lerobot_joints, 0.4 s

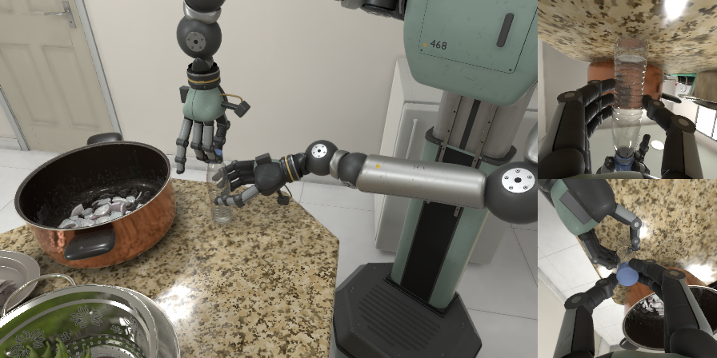R joints 109 43 -108 89 -85 13 117, 580 -293 192, 2 0 -100, 95 31 2, 22, tips 0 -20 145, 23 11 145, 0 20 146, -23 78 145. L joints 54 1 -97 83 16 -42 -29, 572 -284 85, 70 -63 -34, 67 74 0, 37, tips 0 29 145, 23 -24 146, 0 -26 146, -23 -26 146. Torso joints 820. Camera 960 270 610, -56 -58 -59, -71 70 -2
{"right_j1.pos": 109.1, "right_j2.pos": 42.8, "right_j3.pos": -107.8, "right_j4.pos": 89.0, "right_j5.pos": -84.9, "right_j6.pos": 13.1, "right_j7.pos": 116.7, "right_grip.pos": 18, "right_thumb_x.pos": 0.0, "right_thumb_y.pos": -20.0, "right_thumb_z.pos": 144.5, "right_index_x.pos": 23.0, "right_index_y.pos": 11.1, "right_index_z.pos": 145.3, "right_middle_x.pos": 0.0, "right_middle_y.pos": 20.0, "right_middle_z.pos": 146.2, "right_ring_x.pos": -23.0, "right_ring_y.pos": 77.9, "right_ring_z.pos": 144.8, "left_j1.pos": 54.2, "left_j2.pos": 1.3, "left_j3.pos": -96.6, "left_j4.pos": 83.0, "left_j5.pos": 16.3, "left_j6.pos": -41.8, "left_j7.pos": -29.3, "left_grip.pos": 29, "left_thumb_x.pos": 0.0, "left_thumb_y.pos": 28.7, "left_thumb_z.pos": 145.3, "left_index_x.pos": 23.0, "left_index_y.pos": -23.7, "left_index_z.pos": 145.8, "left_middle_x.pos": 0.0, "left_middle_y.pos": -25.7, "left_middle_z.pos": 145.6, "left_ring_x.pos": -23.0, "left_ring_y.pos": -25.9, "left_ring_z.pos": 145.7, "t1.pos": 819.8}

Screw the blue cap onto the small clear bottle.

{"right_j1.pos": 109.1, "right_j2.pos": 42.7, "right_j3.pos": -107.8, "right_j4.pos": 88.8, "right_j5.pos": -84.9, "right_j6.pos": 13.2, "right_j7.pos": 115.5, "right_grip.pos": 6, "right_thumb_x.pos": 0.0, "right_thumb_y.pos": 7.4, "right_thumb_z.pos": 132.0, "right_index_x.pos": 23.0, "right_index_y.pos": -7.1, "right_index_z.pos": 137.5, "right_middle_x.pos": 0.0, "right_middle_y.pos": -5.3, "right_middle_z.pos": 135.9, "right_ring_x.pos": -23.0, "right_ring_y.pos": 77.9, "right_ring_z.pos": 144.8, "left_j1.pos": 54.2, "left_j2.pos": 1.3, "left_j3.pos": -96.5, "left_j4.pos": 83.1, "left_j5.pos": 16.1, "left_j6.pos": -41.8, "left_j7.pos": -29.3, "left_grip.pos": 17, "left_thumb_x.pos": 0.0, "left_thumb_y.pos": 9.6, "left_thumb_z.pos": 139.7, "left_index_x.pos": 23.0, "left_index_y.pos": -15.2, "left_index_z.pos": 143.6, "left_middle_x.pos": 0.0, "left_middle_y.pos": -15.4, "left_middle_z.pos": 143.8, "left_ring_x.pos": -23.0, "left_ring_y.pos": -15.3, "left_ring_z.pos": 142.9, "t1.pos": 819.7}
